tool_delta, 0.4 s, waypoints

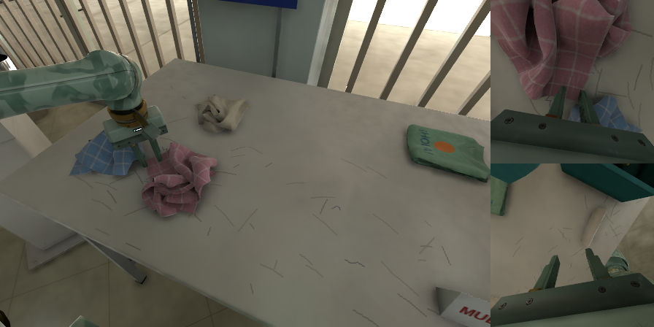R 340 226 135, 0 100 0, 23 0 -97, 50. L -228 404 379, 0 100 0, -85 0 -52, 25. Base. Head 22 48. Camera 417, 0 74 67, 100 0 0

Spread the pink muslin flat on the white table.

R500500500 L500500503500500500495 B500500500
